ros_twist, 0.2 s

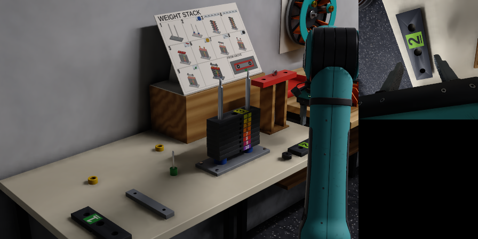R 544 -572 84, 0 0 -100, 100 7 0, 65. Camera -451 761 719, 74 -57 -35, -61 -79 -3

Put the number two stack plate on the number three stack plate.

twist: {linear: {x: -0.002, y: 0.005, z: -0.140}, angular: {x: 0.00, y: 0.00, z: 0.00}}
gripper: {position: 0.065}
